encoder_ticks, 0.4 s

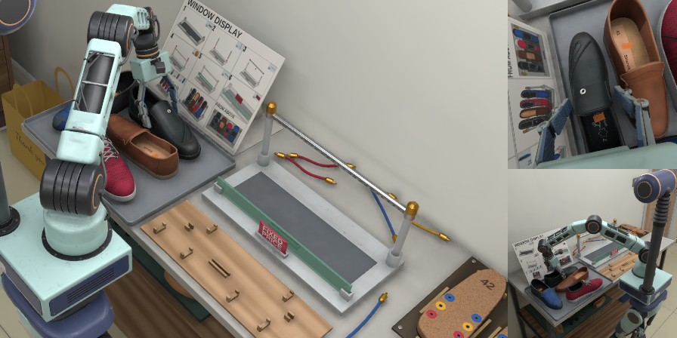R joints -39 57 2 65 -17 72 -43, 514 317 58, 0 -34 -94, -100 -1 1, 95. Torso joints 431. Base. Camera -500 -941 1380, 55 48 -68, 72 -69 10
1600,2700,2070,2783,1849,2873,1563,95,431,0,0,2048

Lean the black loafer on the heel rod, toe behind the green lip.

1600,2703,2070,2786,1849,2863,1565,55,431,0,0,2048
